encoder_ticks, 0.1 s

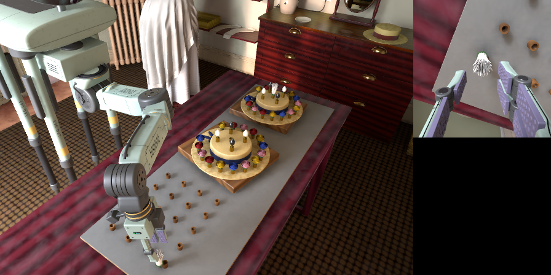R joints -1 105 90 63 -94 -97 -90, 802 -314 924, 15 8 -99, -47 88 0, 43. Torso joints 601. Base. Camera 1152 -604 1639, -44 64 -63, 82 57 1
2039,3246,3070,2763,978,944,1027,43,601,0,0,2048

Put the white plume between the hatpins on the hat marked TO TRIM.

2034,3239,3090,2778,974,966,1019,43,601,0,0,2048
